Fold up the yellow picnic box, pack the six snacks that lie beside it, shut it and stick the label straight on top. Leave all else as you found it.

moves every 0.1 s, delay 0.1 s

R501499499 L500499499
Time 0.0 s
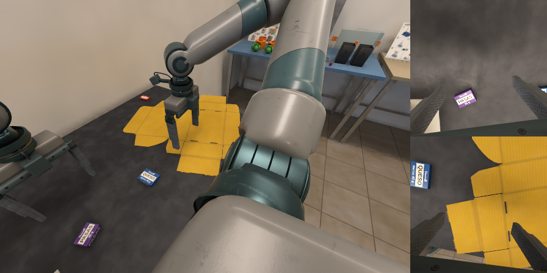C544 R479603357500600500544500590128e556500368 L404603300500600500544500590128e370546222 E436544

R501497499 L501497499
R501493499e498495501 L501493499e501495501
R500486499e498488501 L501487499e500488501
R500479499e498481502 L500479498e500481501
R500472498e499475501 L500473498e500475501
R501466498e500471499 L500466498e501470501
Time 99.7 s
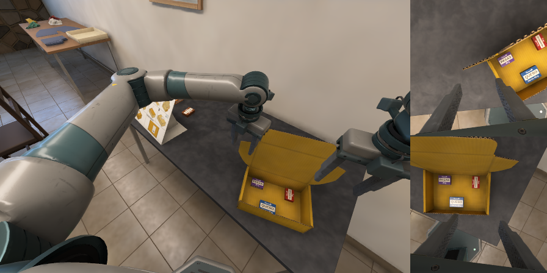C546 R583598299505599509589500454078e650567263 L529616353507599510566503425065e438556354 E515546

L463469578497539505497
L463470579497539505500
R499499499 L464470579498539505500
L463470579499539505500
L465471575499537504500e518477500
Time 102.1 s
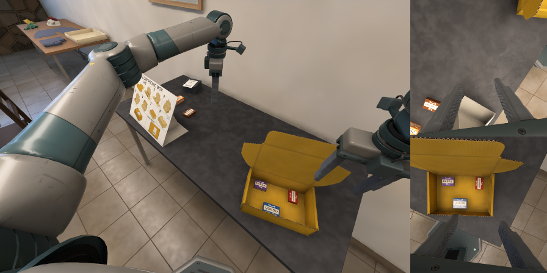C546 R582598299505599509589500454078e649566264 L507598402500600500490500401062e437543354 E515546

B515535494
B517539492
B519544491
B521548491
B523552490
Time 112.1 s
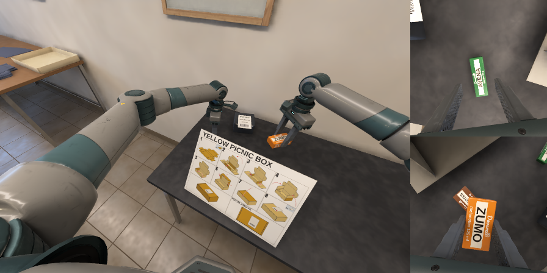C547 R584629365490599500485499599047e632569287 L509658402500600499488499401062e442575351 E515546

R565455462499542501500e542479453
R565455462499541500500e538477453
R565456462499541500500
R564456462499541500500
R564456462499542500500
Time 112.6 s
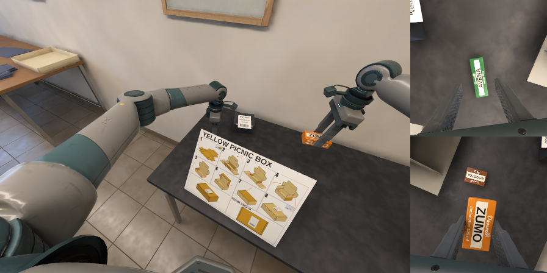C547 R610612350491599505541499591047e648561267 L509658402500600500488500401062e442575351 E515546

R563455462500542500500
R563456462500541500500
R564456462500541500500
R564456462499541500500e515480462
R564456462499541500500e511479466
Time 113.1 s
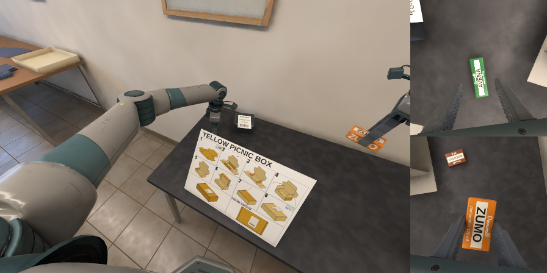C547 R635596336494599509584500555047e657554249 L509658402500600500488500401062e442575351 E515546

R560458464500539500500
R543469473500529500500
R524482484
hold
hold
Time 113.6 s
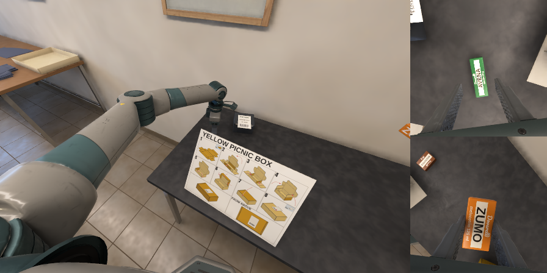C546 R654583326497599511599501516047e659549240 L509658403500600500488500401062e441575351 E515546

hold
hold
hold
hold
R497497499 L498499500
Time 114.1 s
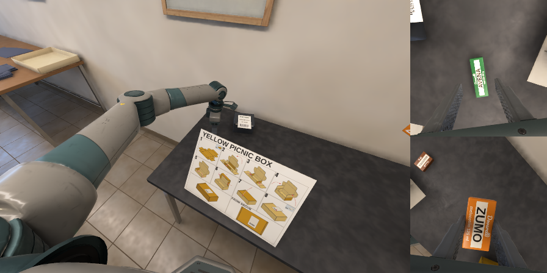C546 R654583325498599510599500515047e659549239 L509658403500600500488500401062e442575351 E515546

R496497500 L497499500
hold
hold
L498499499
hold
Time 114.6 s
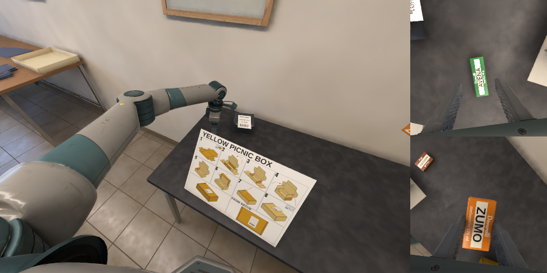C547 R654583325498599510599500515047e659549240 L508658403500600500488500401062e441575351 E515546

hold
L498519498
L498538498
L498548497
L498543498
L499529499
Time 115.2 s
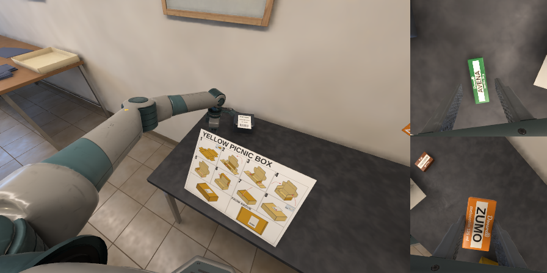C547 R654583325498599510599500515047e659549240 L508670402500600499488499401062e444582349 E515546

L499516499501500500460
L499506499501500500460
L499500499501499500460
L499496499500499500490
L499490498500499500490
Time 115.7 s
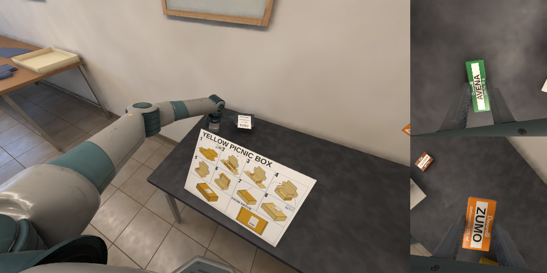C546 R654583325498599511599500515047e659549240 L508674402500600500489500401031e445585348 E515546

L502468497500498500490
L508445493500495500500e494470508
L519430485500487500500
R498498498 L531428475500480500500
L542434466499472500500
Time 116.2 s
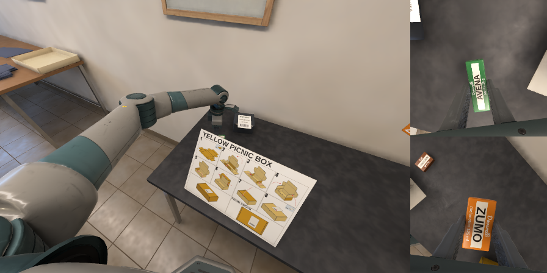C547 R654583325498599510599500515047e659549240 L513655399500600501500501400031e443575351 E515546

L549440461499468500500
L553445458499465500500
L555446457499464500500e540476499
L555447456499463500500e543475497
L553446455500463500500e545472496
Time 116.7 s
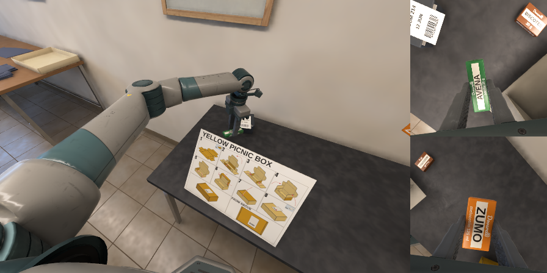C547 R654583325498599510599500515047e659549240 L534633384500600500545500411031e454565352 E515546

L548447451500462500500
L542447446500462500500
L533446440499462499500
L526446436499462499500
Re499501503 L519447433499462500500e521475495
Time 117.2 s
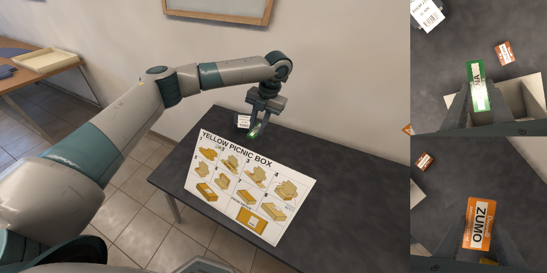C546 R654583325498599510599501515047e659549240 L551612363500600501583500445031e466555350 E515546

L516447431499462500500e519462494
L515447430499463500500e521457492
L515447430499463500500e524456489
L514448429499463500500e526449485
L513451433499465500500e524448483
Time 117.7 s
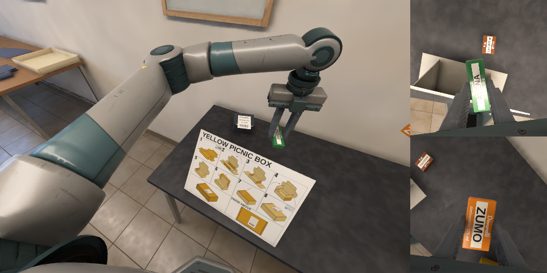C546 R654583325498599510599500515047e659549240 L558592336500600501600500492031e474539347 E515546

L509463451499474500500e517459486
L504479471
hold
hold
hold
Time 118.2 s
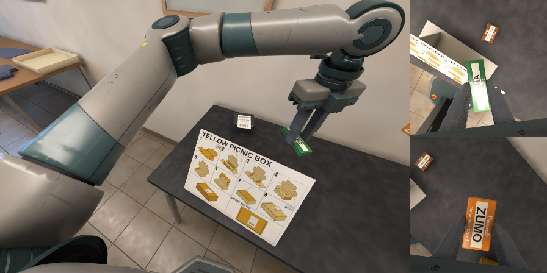C546 R653583326498599510599500515047e659549240 L560583324500600500599500515031e478528344 E515546

hold
hold
B499496499
B498490497
B496483495
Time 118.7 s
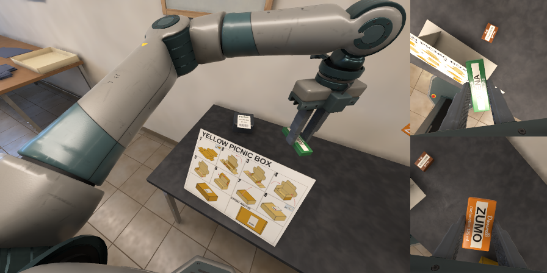C547 R654583325498599510599500515047e660549240 L561583323500600500599500515031e479528343 E515546

B494476492
B492468490
B491462488
B490457486
B489452485
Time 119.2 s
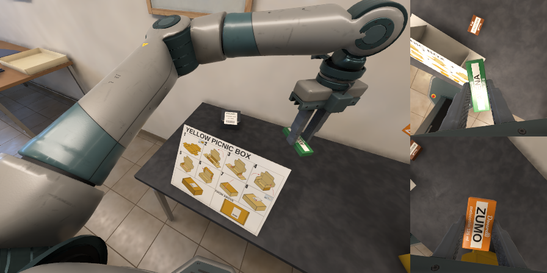C546 R654583325498599510599500515047e659549240 L561583323500600500599500515031e479528343 E515546

B487447483
B486442482
B485439481
B485437480
B484436479
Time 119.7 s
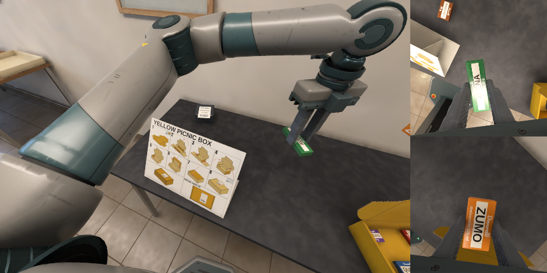C546 R654583325498599510599500515047e659549240 L560583323500600500599500515031e478528343 E515546

B484435479
B484434479
B484435479
B485437480
B486440481
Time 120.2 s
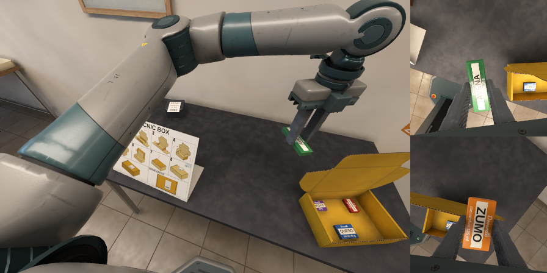C546 R653583326498599511599501515047e658549240 L560583324500600500599500515031e478528344 E515546

B486443482
B487447483
R497497499500500499500 B488451485
B490456486
R498498500 B491462488
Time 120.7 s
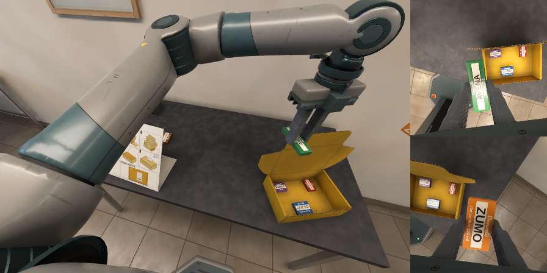C546 R653583326498599511599500515047e658549241 L560583324500600500599500515031e477528344 E515546

B493469490
B494476492
B496483494
B498490497
hold
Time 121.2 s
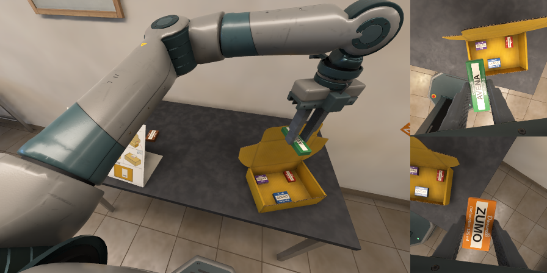C546 R653583326498599511599500515047e658549241 L560583324500600500599500515031e477528344 E515546

hold
hold
hold
hold
hold
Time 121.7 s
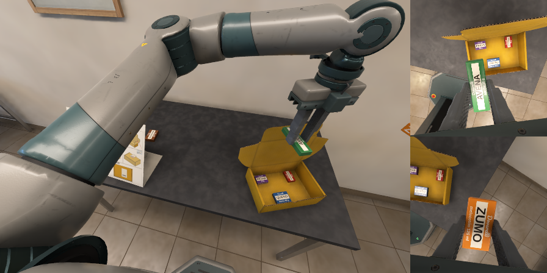C546 R654583326499599510599500515047e659549240 L560583323500600500599500515031e478528344 E515546

hold
hold
hold
R498498499
hold
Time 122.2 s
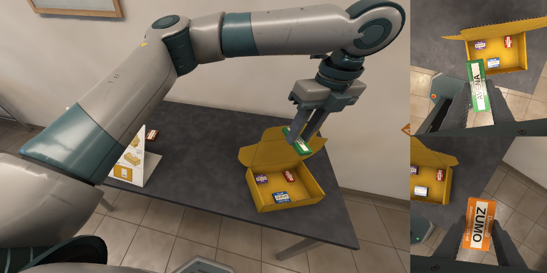C546 R654583326498599510599500515047e659549240 L560583324500600500599500515031e478528344 E515546

hold
L499524499
L500550499
L501572499
L502579499
L502581498
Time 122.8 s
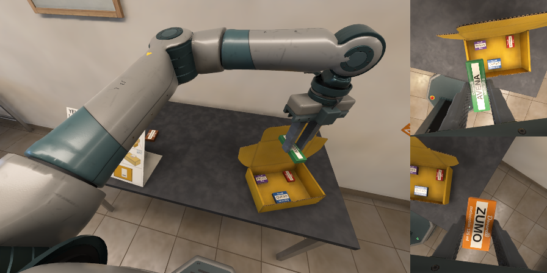C546 R654583326498599510599500515047e659549240 L561598324500600500599500515031e479540346 E515546

L501582498e504549502
L501582498
L501581498
L501581498
L501581498
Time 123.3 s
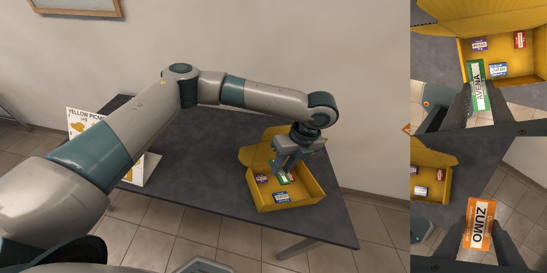C546 R654583326498599510599500515047e659549240 L562630323500600500599501515031e480559345 E515546

L500582498e504550491
L499580499e504548489
L499574499e504544488
L498565499e504540488
L498549499e503530490
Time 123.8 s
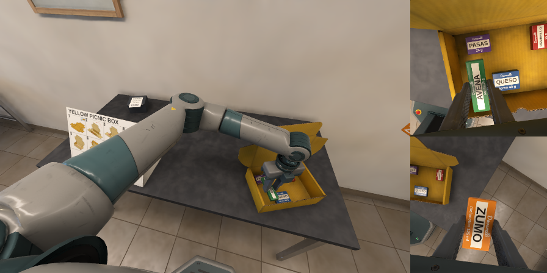C546 R654583326498599510599500515047e659549240 L562663323499600499599501515031e481578341 E515546

L498532499
L499517500
L499507500501500500511
L499500499
R495501500 L499492499
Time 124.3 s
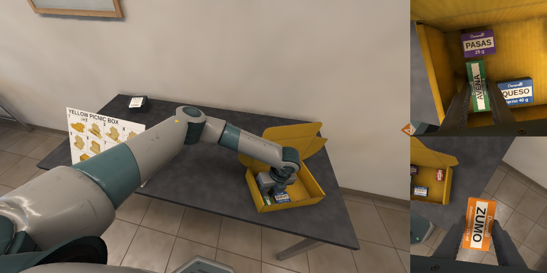C546 R654583326498599510599500515047e659549240 L562674323500600500599500515042e482583340 E515546

R478516502 L499470499
R457532505 L498446500
R440546507 L494426501e493457514
R432552508 L487417504499501500503e486450517
R430554508 L473418510e473449520
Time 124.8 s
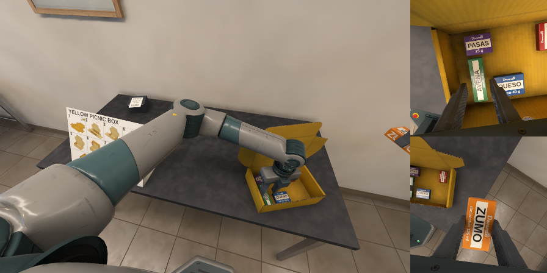C546 R641593328499599510599499515047e658554242 L562658324500600501599500515044e479572344 E515546

R430555508 L458424515499502500503e457453522
R430555508 L443433521500503500500e444458522
R429555509 L433440524500504500503e434461520
R429555508 L428445526500504501500
R433552507e483528534 L430449525499504501500
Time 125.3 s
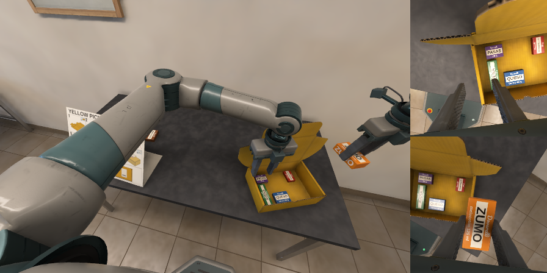C546 R615615331499599510599499515047e654564252 L544630331501600501599499511051e458554352 E515546

R451537505 L449463518
L470478509
R489507500
L496497500500500501500
hold
